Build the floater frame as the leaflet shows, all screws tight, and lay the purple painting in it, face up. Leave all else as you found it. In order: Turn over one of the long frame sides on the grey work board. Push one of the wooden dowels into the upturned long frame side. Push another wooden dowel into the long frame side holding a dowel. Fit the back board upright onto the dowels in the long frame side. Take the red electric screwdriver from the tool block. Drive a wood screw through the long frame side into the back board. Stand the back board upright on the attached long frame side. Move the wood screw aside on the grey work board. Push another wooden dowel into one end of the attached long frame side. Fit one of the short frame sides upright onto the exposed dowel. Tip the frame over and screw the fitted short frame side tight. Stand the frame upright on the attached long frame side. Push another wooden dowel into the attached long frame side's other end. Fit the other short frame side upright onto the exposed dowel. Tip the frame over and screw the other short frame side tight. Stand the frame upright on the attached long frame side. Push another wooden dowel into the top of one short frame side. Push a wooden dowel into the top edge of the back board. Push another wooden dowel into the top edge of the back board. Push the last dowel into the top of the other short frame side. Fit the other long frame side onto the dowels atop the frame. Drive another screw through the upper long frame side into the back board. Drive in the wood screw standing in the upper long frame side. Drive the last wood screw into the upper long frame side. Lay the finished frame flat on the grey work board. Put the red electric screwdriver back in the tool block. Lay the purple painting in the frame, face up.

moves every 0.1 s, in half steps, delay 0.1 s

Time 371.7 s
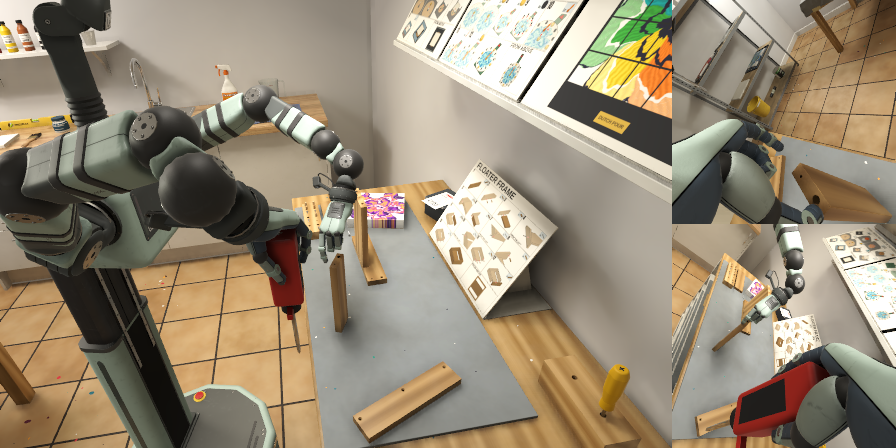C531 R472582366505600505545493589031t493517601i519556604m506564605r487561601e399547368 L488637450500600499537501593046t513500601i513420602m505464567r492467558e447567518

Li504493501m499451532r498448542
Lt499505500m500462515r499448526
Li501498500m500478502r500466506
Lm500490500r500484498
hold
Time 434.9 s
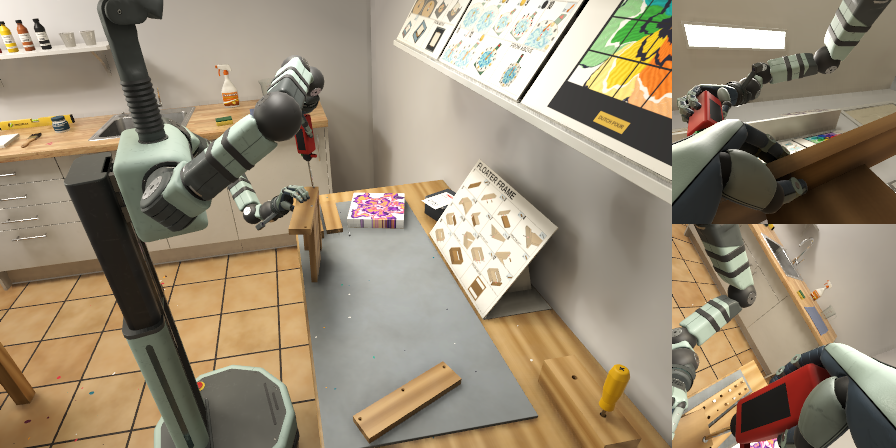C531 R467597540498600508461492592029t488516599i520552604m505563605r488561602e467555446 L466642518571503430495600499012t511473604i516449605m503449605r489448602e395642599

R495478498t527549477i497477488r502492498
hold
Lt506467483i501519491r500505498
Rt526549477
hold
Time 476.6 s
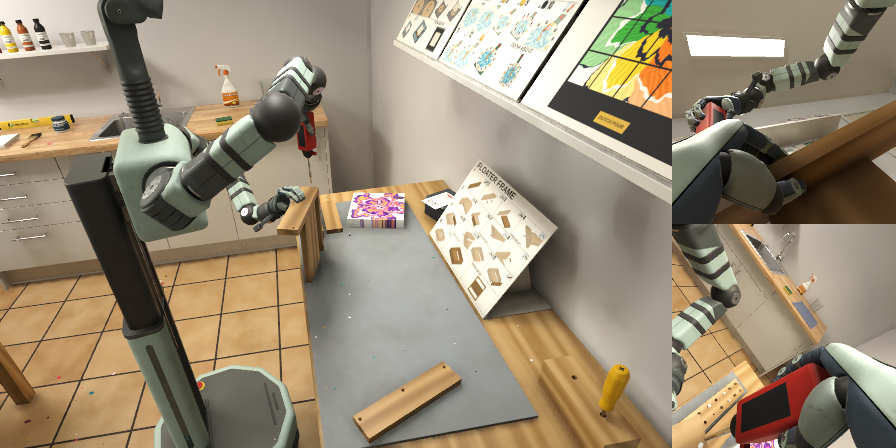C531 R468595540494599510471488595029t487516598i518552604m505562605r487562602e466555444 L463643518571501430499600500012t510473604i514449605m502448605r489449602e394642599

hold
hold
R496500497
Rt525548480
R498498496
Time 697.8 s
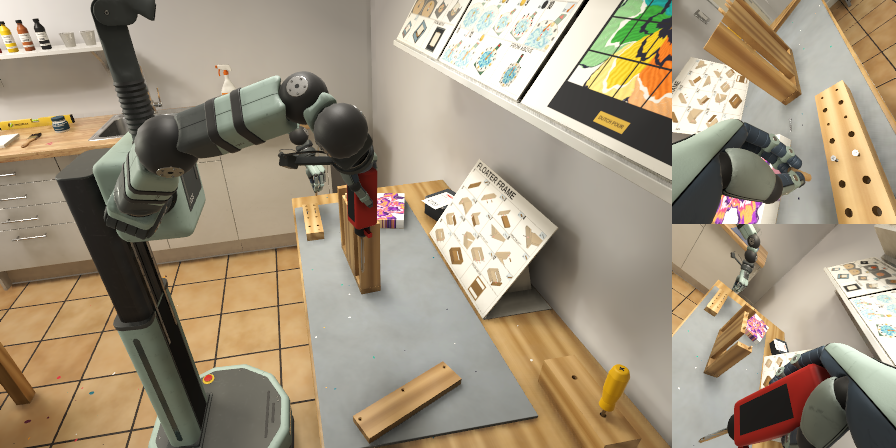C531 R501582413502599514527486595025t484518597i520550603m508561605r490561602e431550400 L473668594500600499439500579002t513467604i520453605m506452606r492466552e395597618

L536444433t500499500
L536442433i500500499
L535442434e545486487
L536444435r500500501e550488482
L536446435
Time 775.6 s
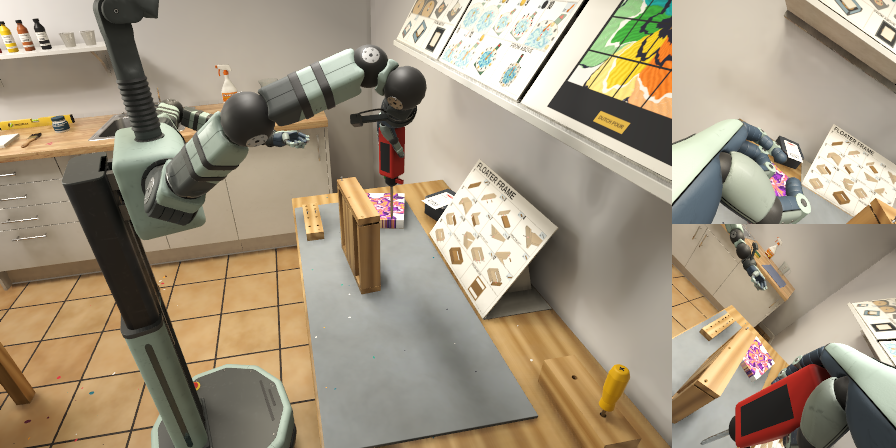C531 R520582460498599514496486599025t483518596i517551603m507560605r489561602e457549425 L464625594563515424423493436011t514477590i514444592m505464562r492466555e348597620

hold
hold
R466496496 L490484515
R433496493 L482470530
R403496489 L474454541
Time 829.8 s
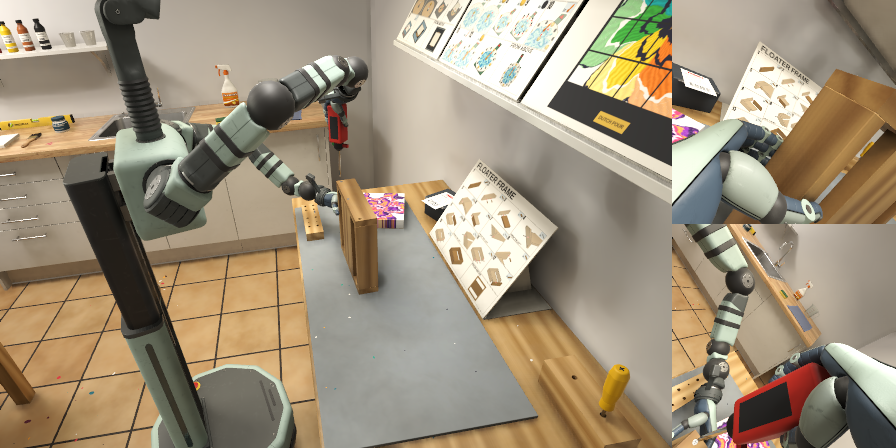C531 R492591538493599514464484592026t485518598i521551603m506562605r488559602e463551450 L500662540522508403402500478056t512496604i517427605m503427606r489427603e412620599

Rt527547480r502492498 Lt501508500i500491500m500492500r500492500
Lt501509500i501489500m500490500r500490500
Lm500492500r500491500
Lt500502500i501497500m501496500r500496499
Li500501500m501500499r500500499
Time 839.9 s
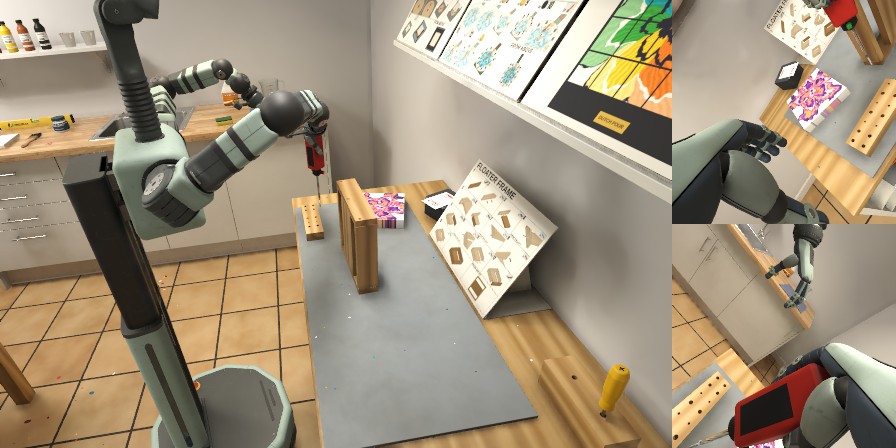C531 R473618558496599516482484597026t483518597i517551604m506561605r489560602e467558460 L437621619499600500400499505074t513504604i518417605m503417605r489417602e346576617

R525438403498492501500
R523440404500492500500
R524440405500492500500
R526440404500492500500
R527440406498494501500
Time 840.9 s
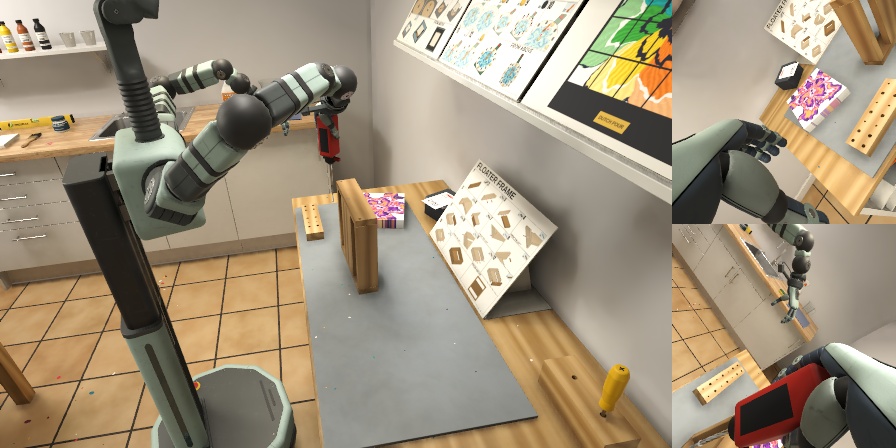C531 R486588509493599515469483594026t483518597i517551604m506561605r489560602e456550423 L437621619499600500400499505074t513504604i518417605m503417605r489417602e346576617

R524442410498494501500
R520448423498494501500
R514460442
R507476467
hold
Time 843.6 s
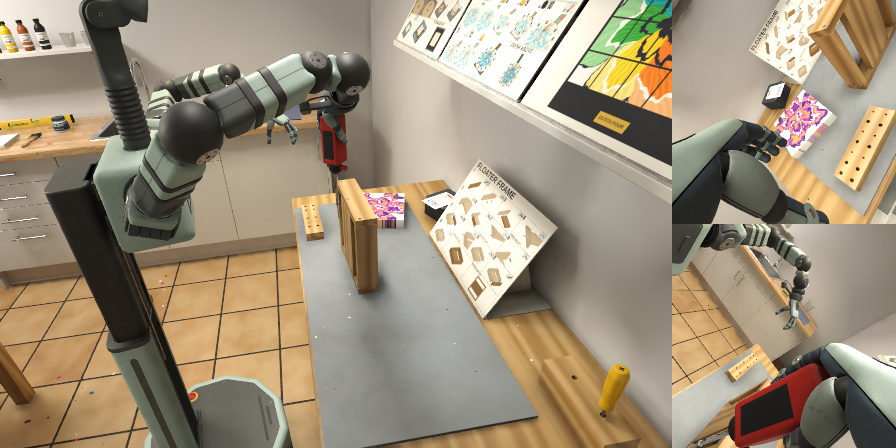C531 R489576468493599514472485595025t483518596i517551604m506561605r488560602e440546397 L445623600499600499401499513074t513504604i518417605m503417605r489417602e355576603

hold
hold
hold
R519504540499496498500 L513496486493498499500m500499500r500499500e515490499
R540510565499490498500 L527486458485494501500t500502500i500498500m500498500r500498500e530484500
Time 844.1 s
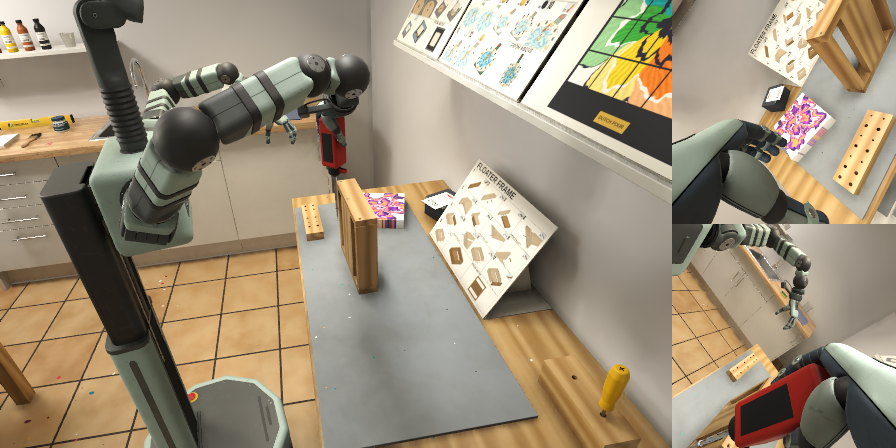C531 R489576464493599515472484595025t483518596i517551604m506561605r488560602e440546396 L445622597499600500401499514074t513504604i518417605m503417605r489417602e355576603

R553514581499488498500 L545488432479492502500e546482500
R552514579502488499500 L559496420476490502500i500499500e556480499
R529510550 L564500416473490501500e561476495
L562498412473490501500e562470489
L557496408473490501500e564468484
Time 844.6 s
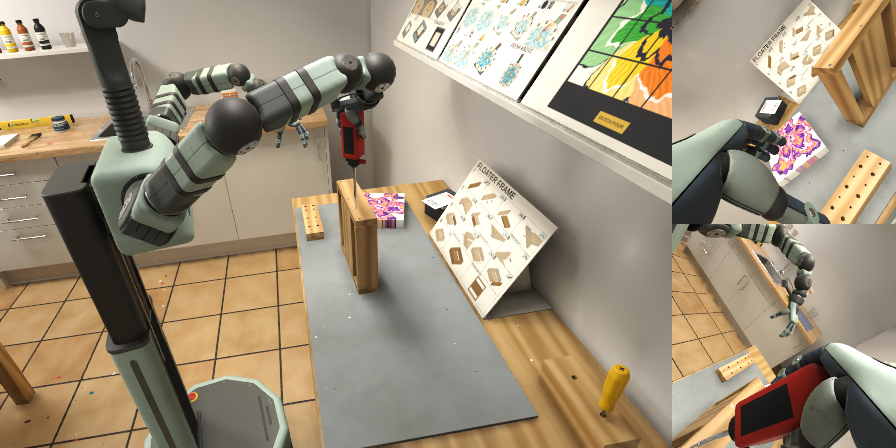C531 R501580483492599514464484592025t483518596i517551604m506561605r488560602e453548415 L458620581498598481400499507078t513506604i518416605m503416605r489415602e366571602

L557496408475490500500
L562498412473490501500
L565502415473490501500
L566502417473490501500
L565500417473490501500
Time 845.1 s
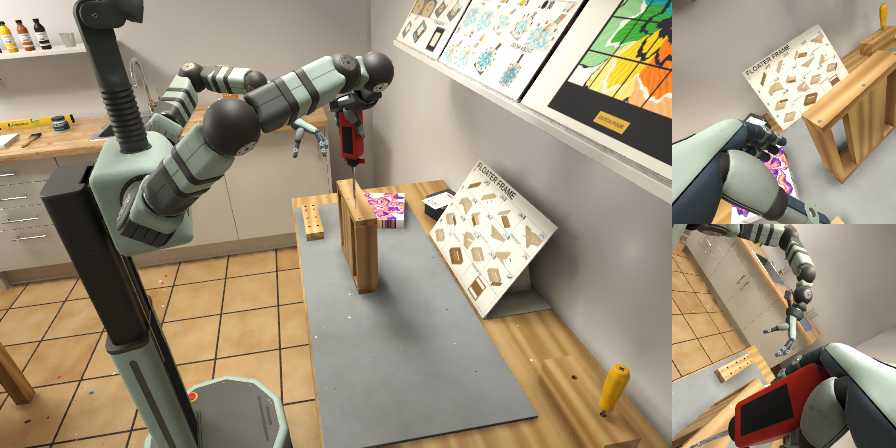C531 R500579482493599515464484592025t483518596i517551604m506561605r488560602e453549415 L474620556499591458400498498078t513506604i518416605m503416605r489415602e384565597

R496496497499500498500 L561500415473490501500
L558500414475490500500
L558500414475490500500
L559502416472490499500e572528470
L557520424470488500500e566544476
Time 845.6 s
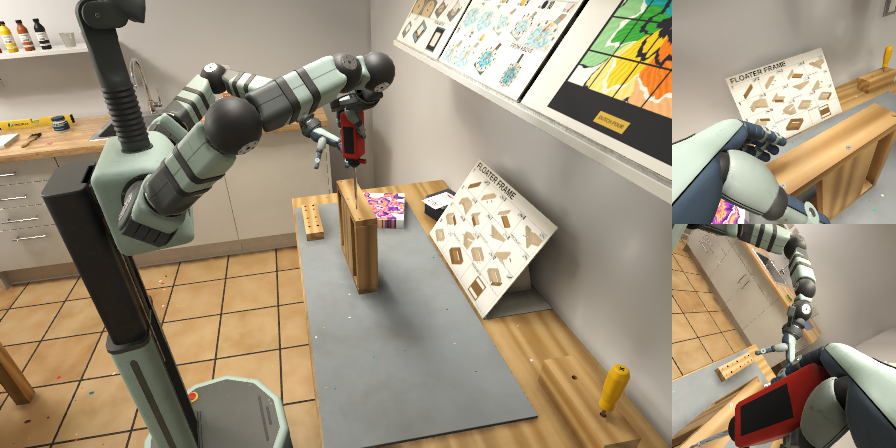C531 R500580482493599514464484592025t483518596i517551604m506561605r488560602e452548415 L491620533502579438401495490078t513506604i518416605m503416605r489415602e402566590

Rr502492498 L545542437470488500500
L524554464476490502500
L505552488482494501500
L496534500
hold
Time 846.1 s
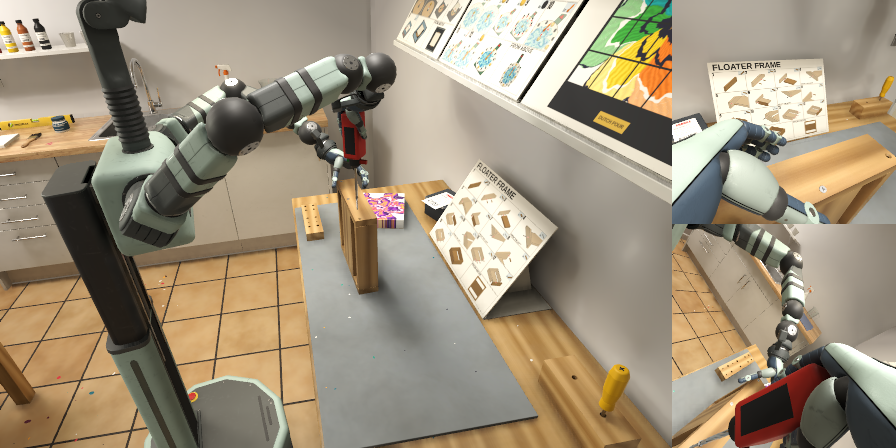C531 R501580482493599514464484592025t483518596i517551604m506561605r488560602e452548415 L502630519507563422402490484078t513506604i518416605m503416605r489415602e414578587

L496498500499500498500
hold
R497498499
hold
hold
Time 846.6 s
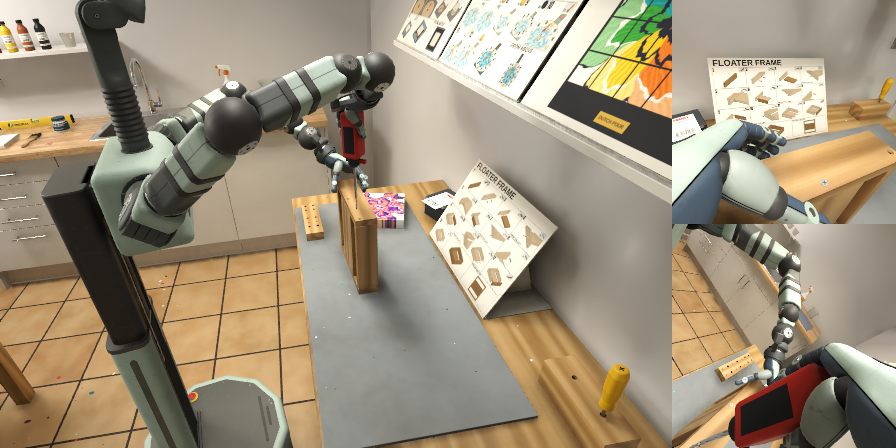C531 R500580482493599514464484592025t483518596i517551604m506561605r488560602e452548415 L502632520507561421402490483078t513506604i518416605m503416605r489415602e414579587

L494498501
R494494501
L496498502
hold
hold
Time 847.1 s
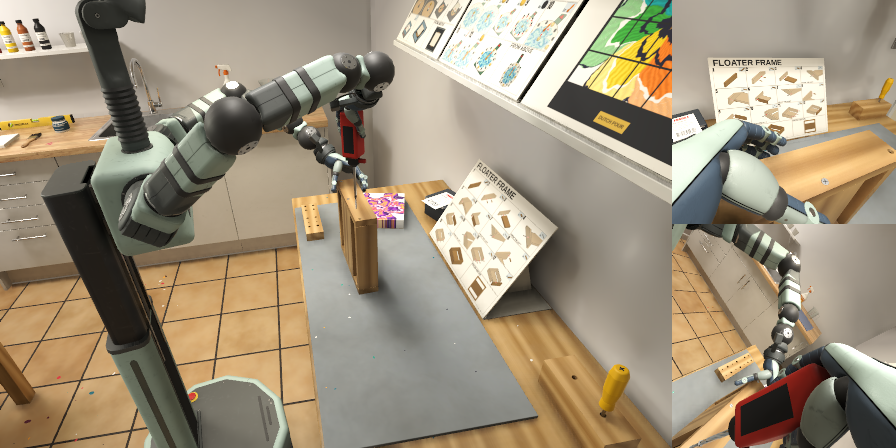C531 R500579482493599514464484592025t483518596i517551604m506561605r488560602e452548415 L501632520507562422402490483078t513506604i518416605m503416605r489415602e413579587

hold
L502500495500498500500
L507502487500496500500
L512506480500494500500
L513510477
L510516472
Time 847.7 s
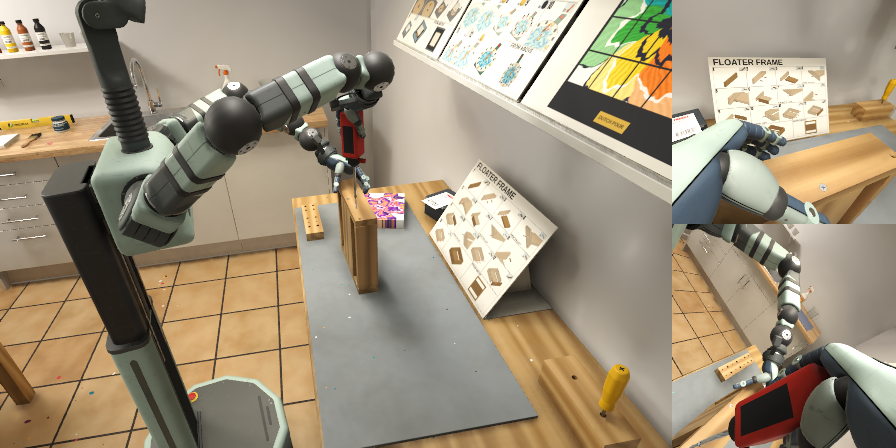C531 R500579482493599514464484592025t483518596i517551604m506561605r488560602e452548415 L503632518509561422402490481078t513506604i518416605m503416605r489415602e415579586

L504520470500498500500t500498500i500502500m500503500r500502500
L501518472t500495500i500505500m500506500r500505500
L498512480t500495500i500505500
Rt527546481i499479489 L497506490t500496500i500505500m500506501r500505500
Lt500496500i500505500m500506501r500505500
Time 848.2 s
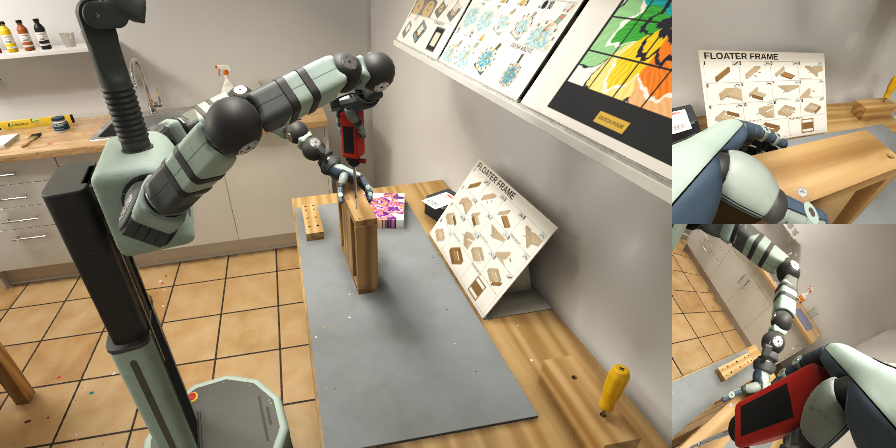C531 R500579482493599514464484592025t483518596i517551604m506561605r488560602e452548415 L505637511510562422403490480069t513502605i518420605m503420605r489419602e420582582

Lt500496500i500505500m500505500r500505500
L497498499t500496500i500505500m500505500r500499500
Lt500496500i500505500m500505500
Lt500496500i500505500m500505500
Lt500499500i500505500m501500500
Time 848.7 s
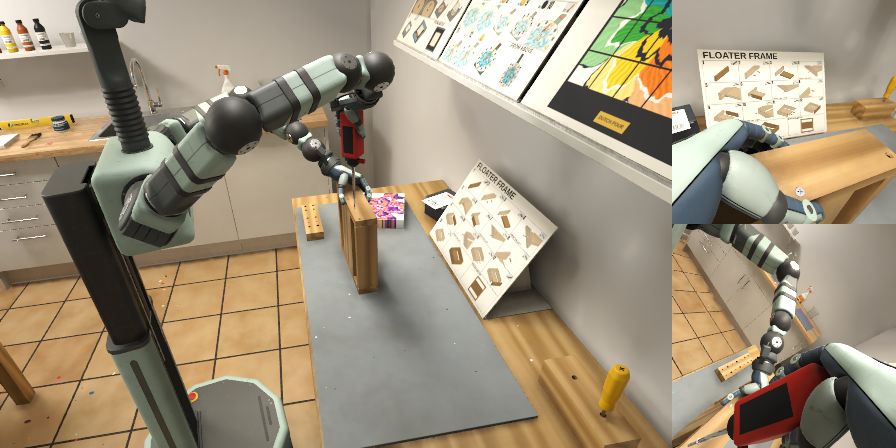C531 R500579482493599514464484592025t484518597i520551603m506561605r489560602e452548415 L505637511510562422403490480057t513497605i518427605m503428605r489422602e420582581

Lt500493500i500503500m500502499r500502500
Lt501477498i500511499m500506499r500504500
Lt503462493i499520498m500511498r500506500
Lt503460490i499522496m501513497r500506500
Lt503459489i499525495m501514497r500506500
Lr500505500
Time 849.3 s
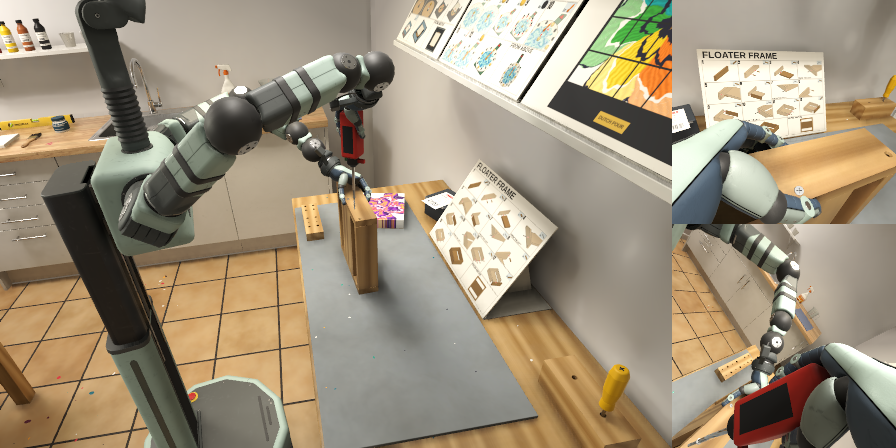C531 R500579482493599514464484592025t484518597i520551603m506561605r489560602e452548415 L505638511510562422403490480051t513493605i517429605m502430605r489427602e420582581

Lr500504500
Lr500504500
L498496501
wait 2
R512498501500496500500
R524498503500492500500
R521498505
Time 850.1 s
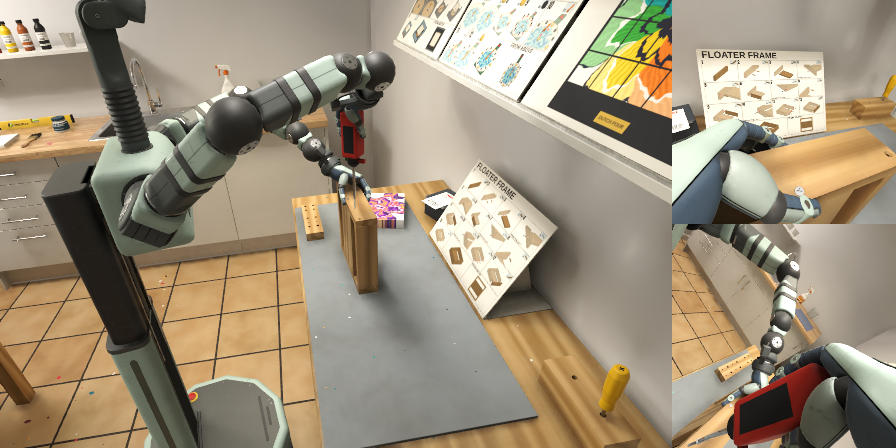C531 R501579482493599514463484592025t484518597i520551603m506561605r489560602e453549416 L505638511509562422403490480050t512493605i517429605m502432605r490431602e420582581

hold
hold
hold
hold
hold
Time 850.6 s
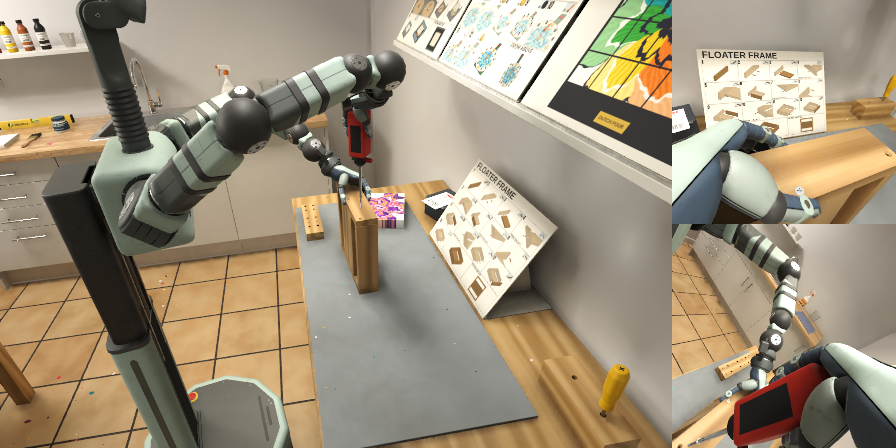C531 R504579483492599514461484591025t484518597i520551603m506561605r489560602e455550420 L505638511510562422403490480050t512493605i517429605m502432605r490431602e420582581

R496502500
R493506499
R490510499501500497500
R490510499
R490512499
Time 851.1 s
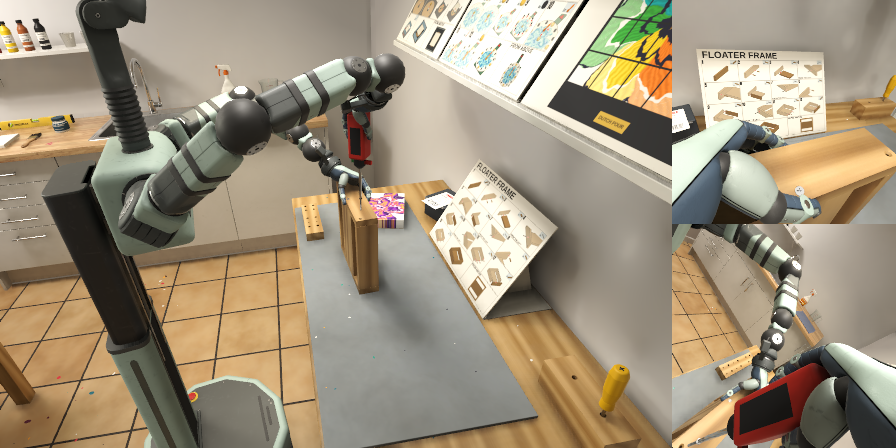C531 R504581483492599514461484591025t484518597i520551603m506561605r489560602e455550418 L505638511510562422403490480050t512493605i517429605m502432605r490431602e420582581

R490512499
R492510498
R493506499
R496504500
R496502500
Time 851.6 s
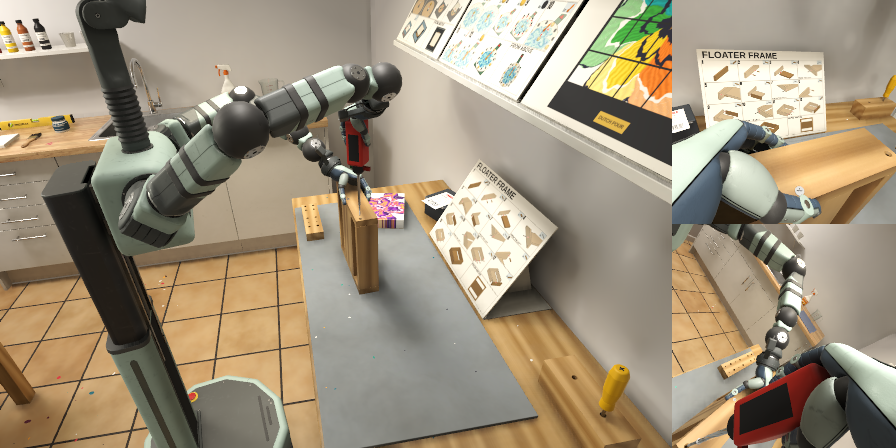C531 R503585482493599514461484591025t484518597i520551603m506561605r489560602e455551416 L505638511510562422403490480050t512493605i517429605m502432605r490431602e420582581

R496500500
hold
hold
R496498500501500497500
R493500499
R493504499
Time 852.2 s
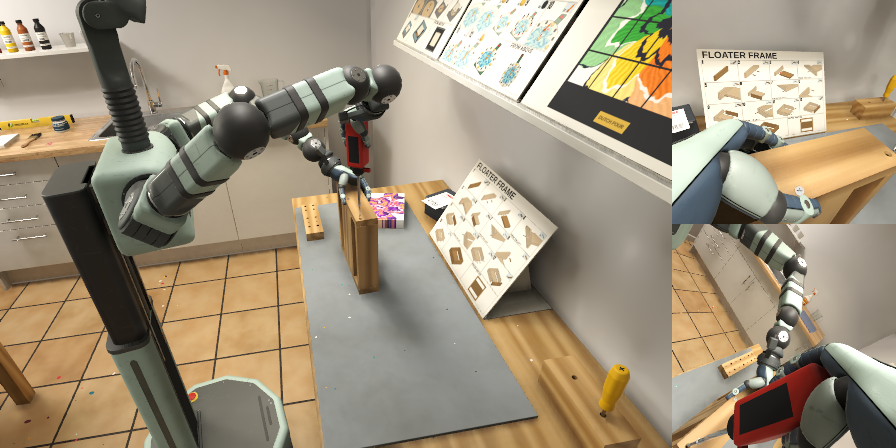C531 R503586482493599514460484590025t484518597i520551603m506561605r489560602e455551416 L505638511510562422403490480050t512493605i517429605m502432605r490431602e420582581

R495506498
R497508499 Lt504459488i500526495m502512497r499502500
R496508500502502499500
R496508500
R496508500
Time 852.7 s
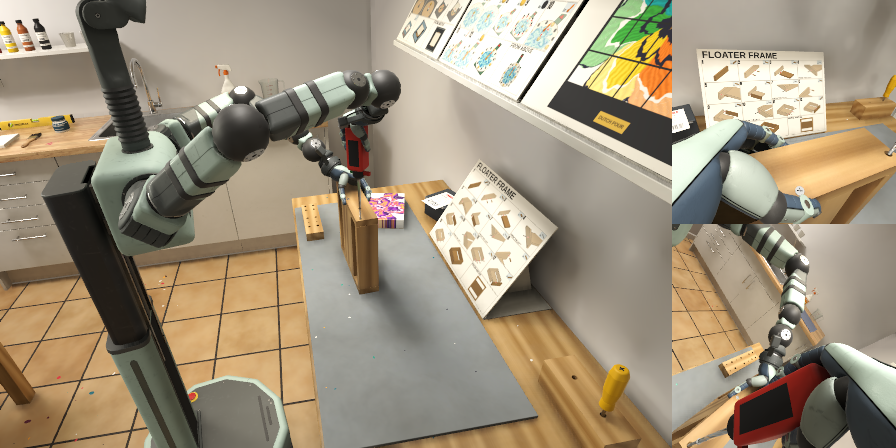C531 R503588482494599515461484591025t484518597i520551603m506561605r489560602e455551414 L505638511510562422403490480050t513493605i518429605m502432605r489432602e420582581

R496508500i497479488m499485494r502492499
R496508500
R495508498
R495508498
R496508500i498479489m498487495r502491498
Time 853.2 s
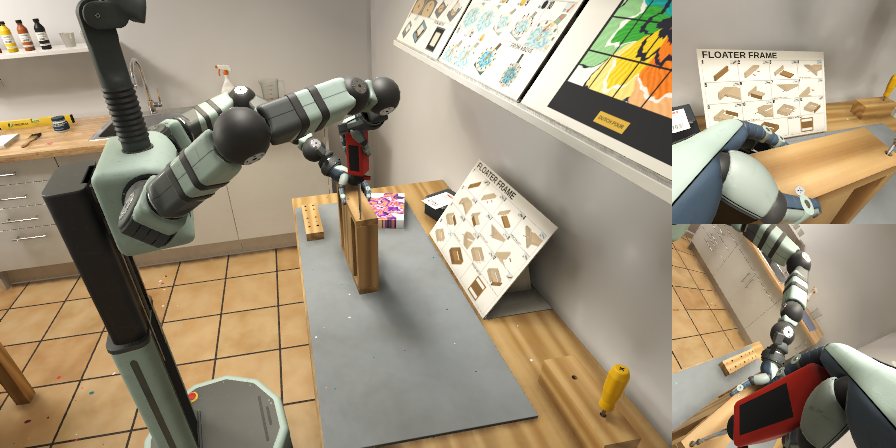C531 R503591482494599515461484591025t484518597i519551603m508560605r489560603e455552413 L505638511509562422403490480050t513493605i518429605m502432605r489432602e420582581

R496508500
R496496500 L496498500500500500500
hold
R497496499
hold
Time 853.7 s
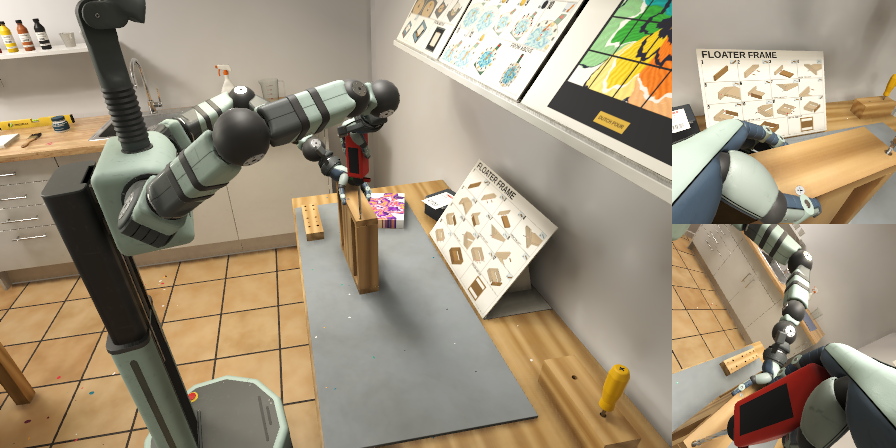C531 R502592482494599515461484591025t484518597i518551603m508560604r489560603e455552413 L505638511509562422403490480050t513493605i518429605m502432605r489432602e421581581

hold
hold
hold
R496500500
R496506500
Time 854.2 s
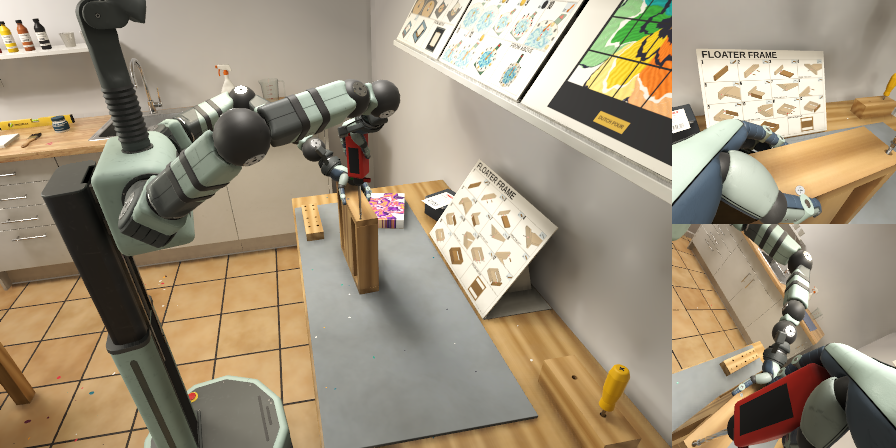C531 R503592482494599515461484591025t484518597i518551603m508560604r489560603e455552413 L505638511509562422403490480050t513493605i519429605m503432605r489432602e421581581

R495512498
R496516497
R497522499
R500528500
R500530500t533547479i499480489m496484494r501491497 L500498500
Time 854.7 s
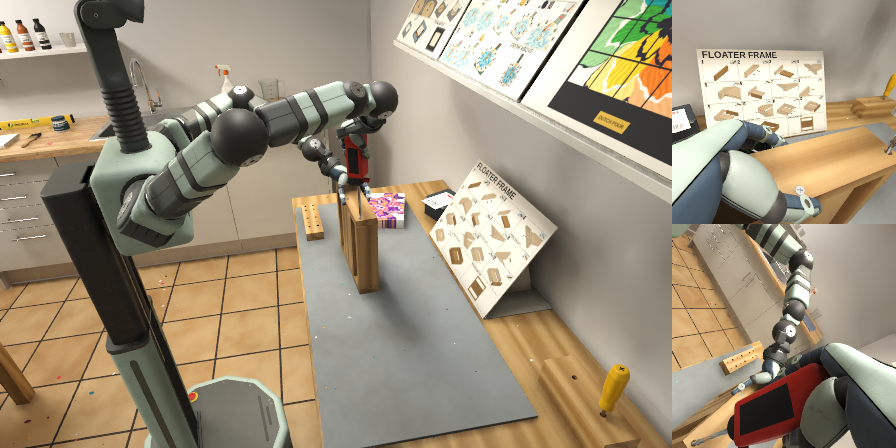C531 R502593482495599516461483590025t483518597i518551603m508560604r489560603e455553412 L505638511509562422403490480050t513493605i519429605m502432605r489432602e421582581

R500532500
R500534500
R499534498
hold
R502534499
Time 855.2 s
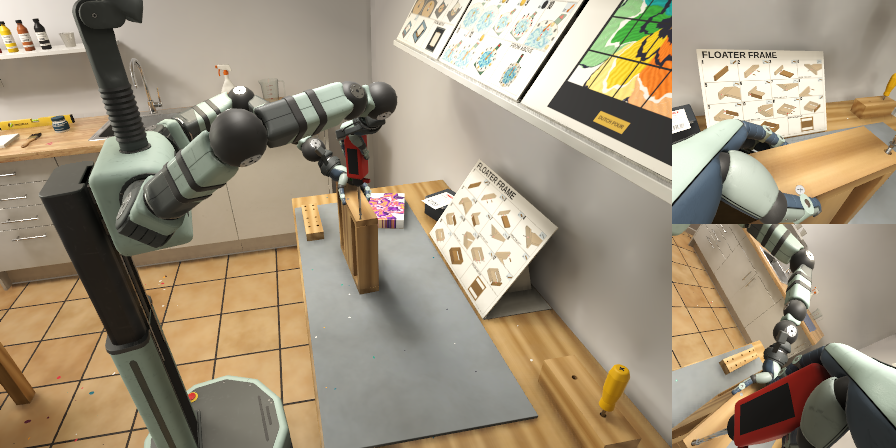C531 R502593482496599516460484590026t484518597i517551603m506561604r488560602e455553412 L505638511509562422403490480050t513493605i519429605m502432605r489432602e421582581

R502534499
R500534500
hold
R502534499
R502534499
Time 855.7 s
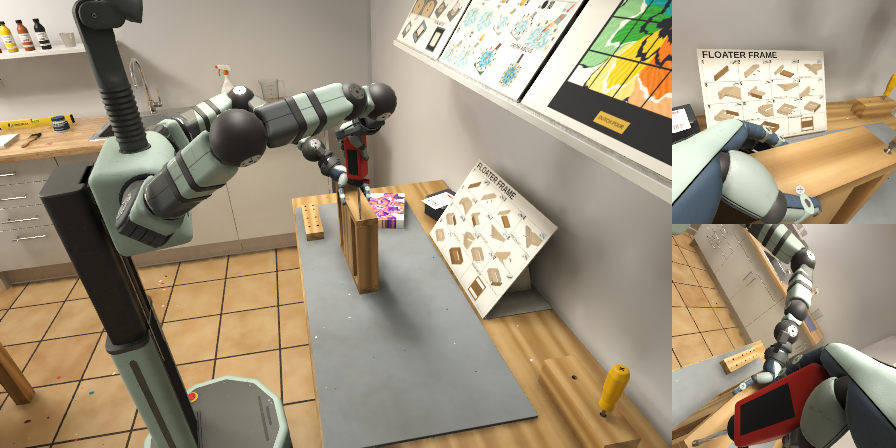C531 R502594482496599516460484590026t484518597i517551603m506561604r488560602e455553412 L505638511509562422403490480050t513493605i519429605m502432605r489432602e421582581

hold
R501534497
R501534497
R502534499
R502534499
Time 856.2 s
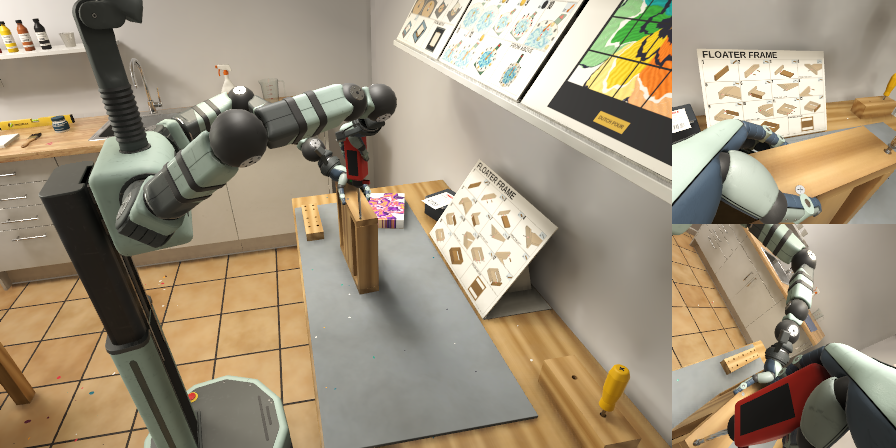C531 R502594482496599516460484590026t483518597i517551603m506561604r488560602e455553412 L505638511509562422403490480050t513493605i519429605m502432605r489432602e421582581

R502534499
R501534497
R501534497
R503534496
R504534498 Lt502460488i498527494m503512497
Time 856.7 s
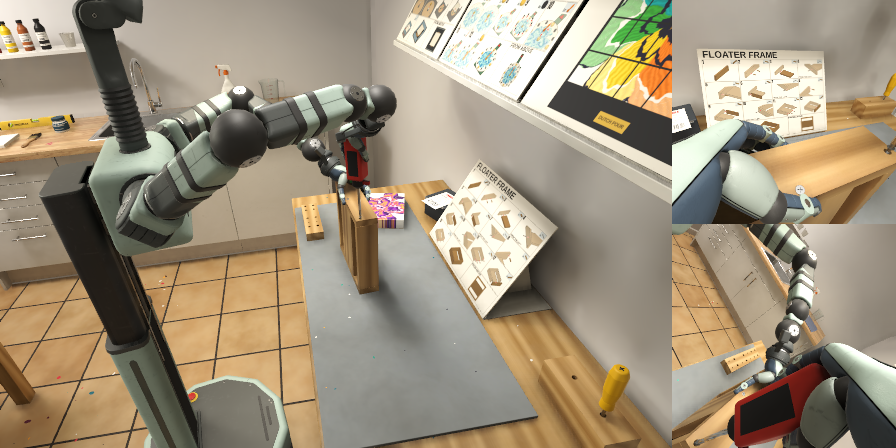C531 R502595482496599516460484590026t483518597i517551603m506561604r488560602e455553412 L505638511509562422403490480050t513493605i519429605m502432605r489432602e421582581

R502534499
R502534499
hold
hold
hold
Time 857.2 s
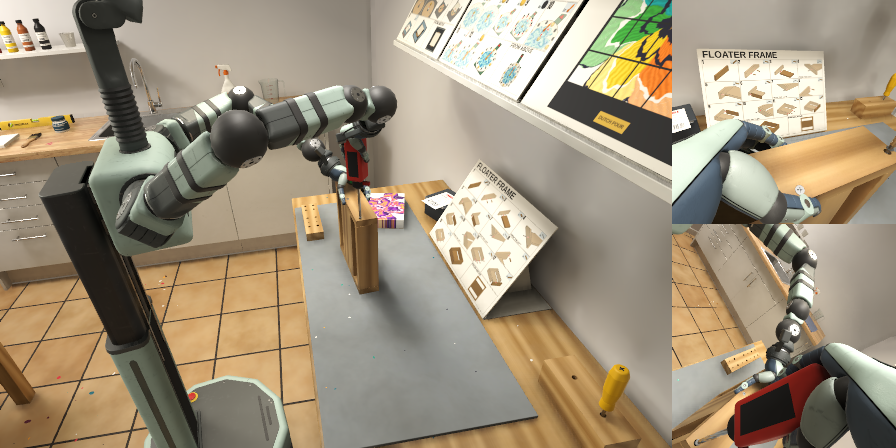C531 R502595482496599516459484590026t483518597i517551603m506561604r488560602e456553412 L505638511509562422403490480050t513493605i517429605m503431605r489432602e421582581

hold
R501532497
R501532497
R501534497
hold
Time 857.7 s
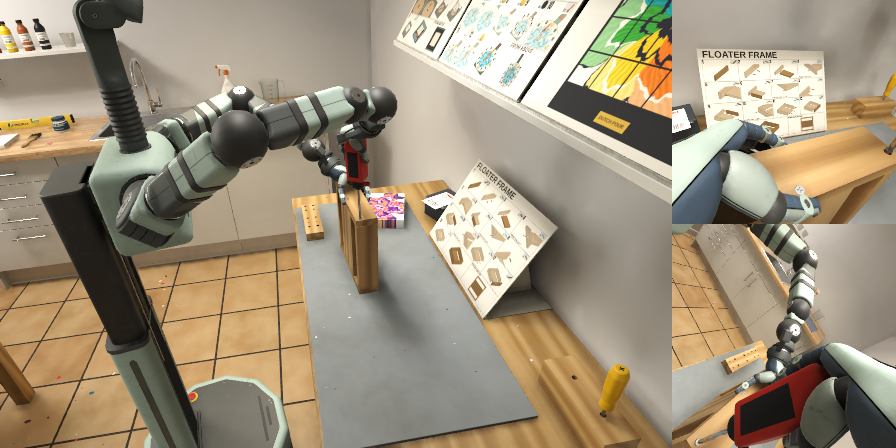C531 R502595482496599516459484590025t483518596i517551603m506561604r488560602e456553412 L505638511509562422403490480050t513493605i517429605m503431605r489432602e421582581

hold
R503534496
R501534497
R501534497
R502534499
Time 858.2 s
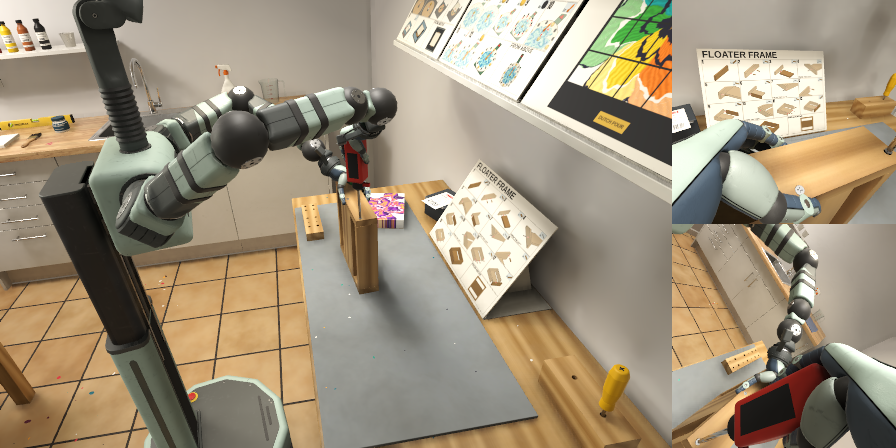C531 R502596482496599516459484590025t483518596i517551603m506561604r488560602e456553412 L505638511509562422403490480050t513493605i517429605m503431605r489432602e421582581

R504534498
hold
R501534497
R501534497
hold
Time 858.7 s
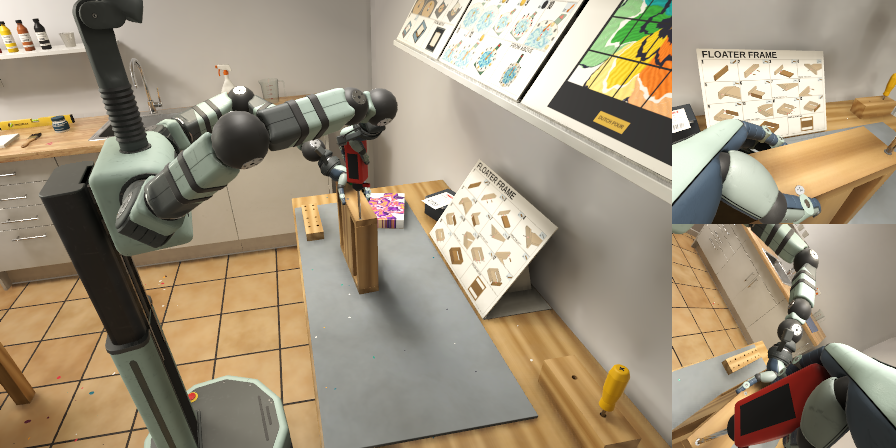C531 R502596482496599516459484590025t483518596i517551603m506561604r488560602e456554412 L505638511509562422403490480050t513493605i517429605m503431605r489432602e421582581

hold
R504528498
R504522498
R503516496497506504500
R501508497
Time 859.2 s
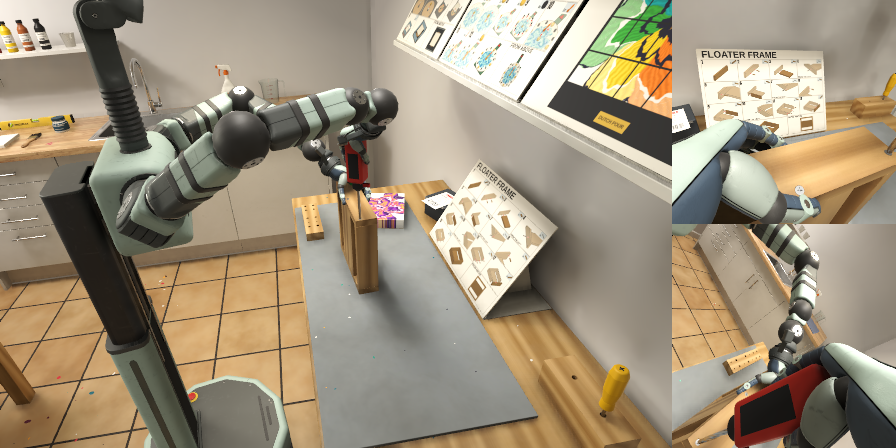C531 R502596482495599516458484589025t483518596i517551603m506561604r489560602e456554413 L505638511509562422403489480050t513493605i517429605m503431605r489432602e421582581

R499492498
R499476498
R496466497
R493464499
R493478499t530548479i499478489r502492498
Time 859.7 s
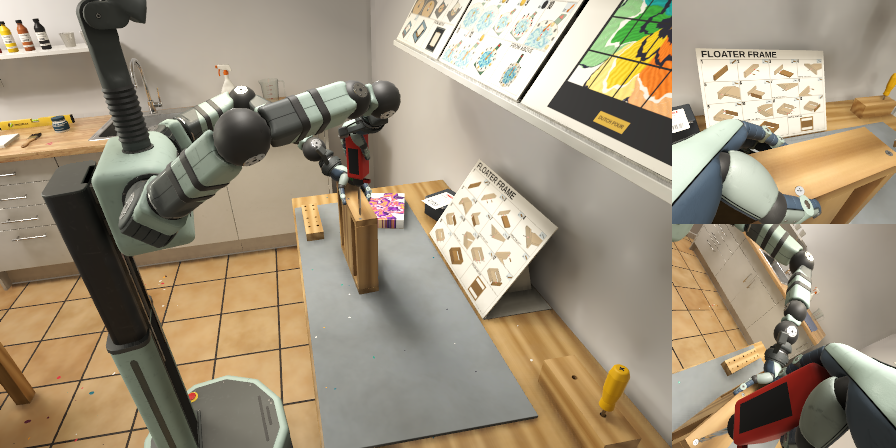C531 R502592482494599515461484590027t485517597i517552603m505561605r488560602e455552413 L505638511509562422403489480050t513493605i517430605m503432605r489432602e421581581

hold
hold
hold
hold
R501494477500506500500 L475496495501500488500
R509488450500514500500 L451496490504500478500
